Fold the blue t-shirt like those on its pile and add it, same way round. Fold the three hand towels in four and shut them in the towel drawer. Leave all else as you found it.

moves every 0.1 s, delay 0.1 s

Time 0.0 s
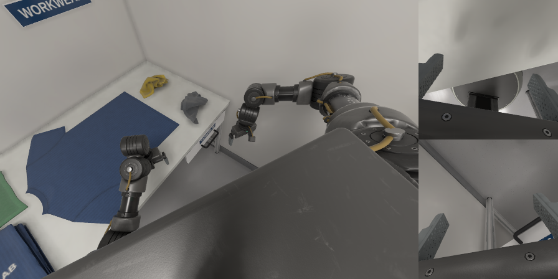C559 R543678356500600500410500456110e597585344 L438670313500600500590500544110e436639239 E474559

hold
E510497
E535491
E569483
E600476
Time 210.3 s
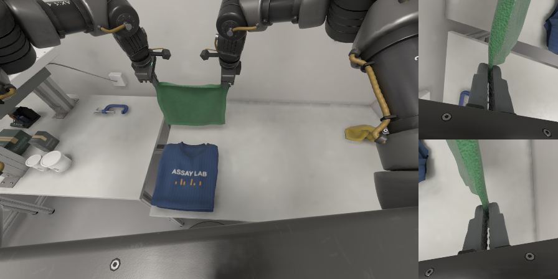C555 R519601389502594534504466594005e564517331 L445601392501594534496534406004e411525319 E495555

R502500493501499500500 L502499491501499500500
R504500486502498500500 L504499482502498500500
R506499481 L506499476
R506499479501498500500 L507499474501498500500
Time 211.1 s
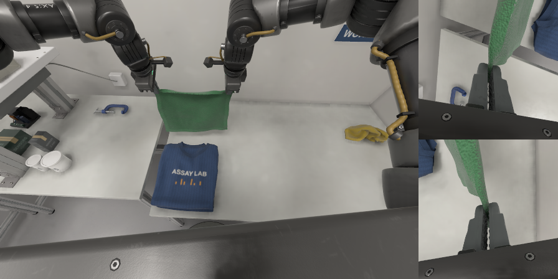C555 R522601378500593537500463593005e573515330 L448601379500593537499537407004e403524316 E495555

R506499480501498500500 L506500475501498500500
R506499480501498500500 L506499475501498500500e496493496
R506500480501498500500 L506499475501498500500e499487495
R506500480501497500500 L506500475501497500500e501485495
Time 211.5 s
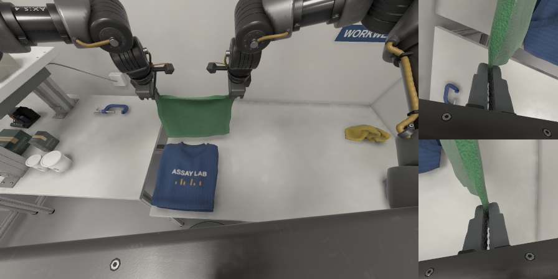C555 R524601370499592538498462592005e578513328 L450601368499592538502538408004e400521314 E495555

R506500480501497500500 L506500474501497500500e501486495
R506499481502498500500 L506500474501498500500
R506500480501498500500 L506500474501498500500
R506500480501498500500 L506499475501498500500e504488497
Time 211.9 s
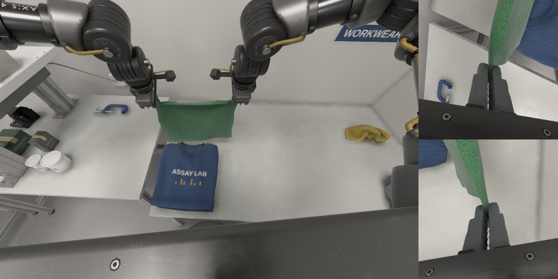C555 R526601363498592540495460592005e582511327 L453601359498592540505540408004e401517312 E495555

R506500480501497500500 L506499475501498500500e508482496
R506500482 L506500476501498500500e509483496
R504500487 L504500484
hold
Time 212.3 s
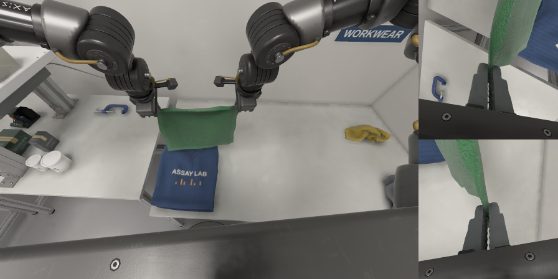C555 R528601356496591541493459591005e584510326 L455601350497591541507541409004e403512311 E495555

hold
hold
L500500500
hold
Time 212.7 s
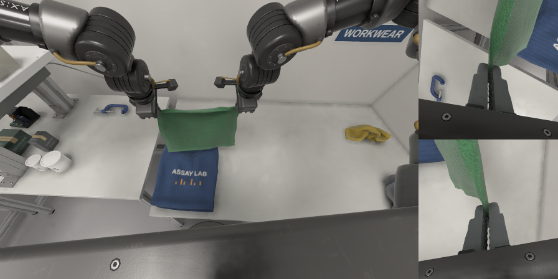C555 R528601356497591540493459591005e585510325 L455601350497591541507541409004e404512311 E495555

R501499499501499500500
B500500498
B500500492
B500500485
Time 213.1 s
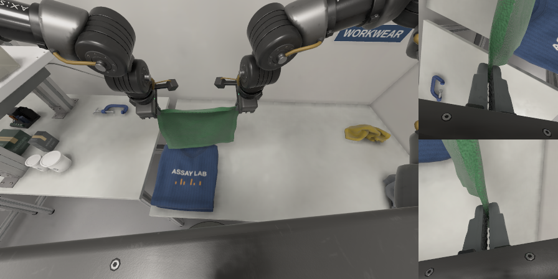C555 R528600356496591541492459591005e585510326 L455600350497591541507541409004e403512311 E495555

B500500478
R502500500 B500500472
L502500500 B500500465
B500500459
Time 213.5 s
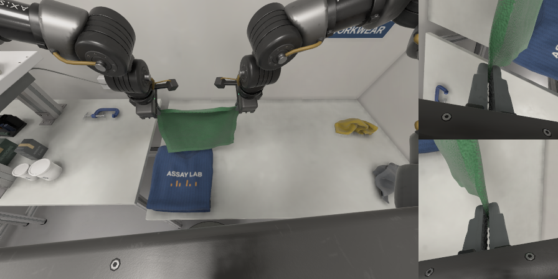C555 R529601356496591541492459591005e585510326 L455601350497591541507541409004e404512311 E495555

R501500500500501500500 B500500453
B500500448
L501499500 B500500443
R501500499 B500500437
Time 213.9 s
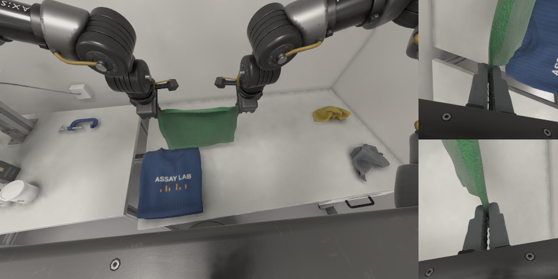C555 R529601356497591541493459591005e583510327 L455601350497591541508541409004e402512309 E495555

B500500432
B500500427
B499500424
B499500420
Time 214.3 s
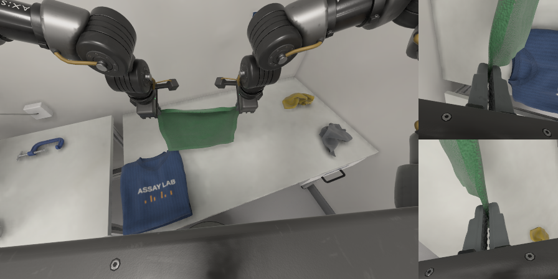C555 R529601356497591541493459591005e582510328 L455601350497591541508541409004e401512308 E495555

R501499499 B500500418
L501499499 B500500415
L501500500 B500500412
B500500412
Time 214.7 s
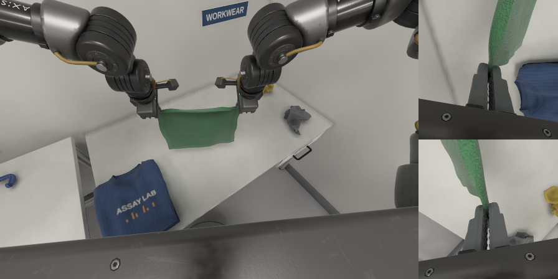C555 R529601356497591541493459591005e582510328 L455601350497591541508541409004e401512308 E495555

B500500410
B499500409
B499500408
B500500410
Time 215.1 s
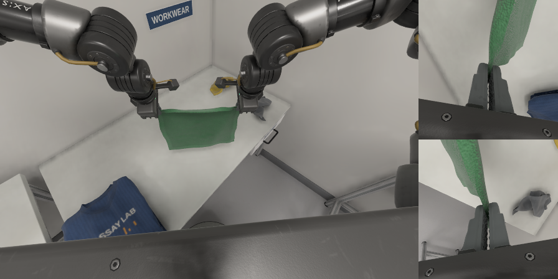C555 R529601356497591541493459591005e585510325 L455601350497591541508541409004e404512311 E495555

B500500411
B500500412
B500500414
B500500416
